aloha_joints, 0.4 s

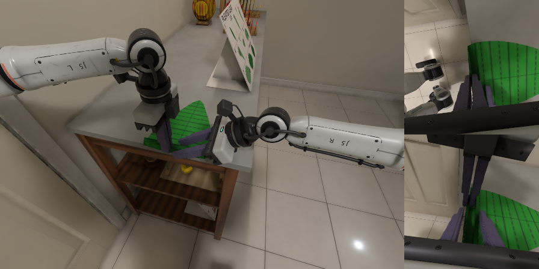R joints 79 26 -94 98 -82 29 -24, 460 128 17, 9 82 -57, 100 -9 2, 39. L joints 93 40 -90 103 -87 92 -33, 452 166 27, -1 0 -100, 99 -10 -1, 5. Torso joints 237. Base. Head 10 46. Camera 150 13 407, 69 12 -72, 17 -99 0
[1.627, 0.695, -1.566, 1.796, -1.512, 1.605, -0.572, 0.04, 1.383, 0.461, -1.645, 1.715, -1.433, 0.502, -0.422, 0.30, 0.237, 0.000, 0.000, 0.000, 0.170, 0.799]

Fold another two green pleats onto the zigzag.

[1.630, 0.696, -1.565, 1.799, -1.516, 1.605, -0.563, 0.00, 1.388, 0.451, -1.655, 1.714, -1.436, 0.511, -0.396, 0.20, 0.237, 0.000, 0.000, 0.000, 0.171, 0.798]
